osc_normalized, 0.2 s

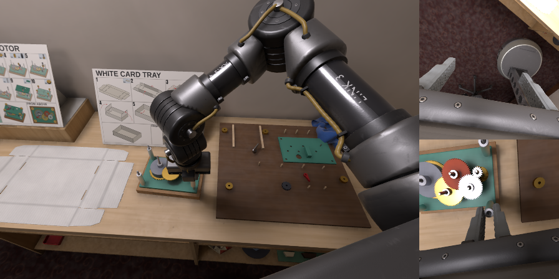R 454 -66 120, 19 -6 -98, -28 -96 0, 15. L 296 459 311, 0 0 -100, 0 -100 0, 110. Base. Head -17 48. Camera 126 -23 652, 64 -19 -75, -29 -96 0

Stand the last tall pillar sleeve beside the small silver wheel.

[-0.002, 0.002, -0.111, 0.000, 0.000, 0.000, 1.00, 0.000, 0.000, 0.000, 0.000, 0.000, 0.000, -1.00, 0.000, 0.000, 0.000, 0.000, 0.000]
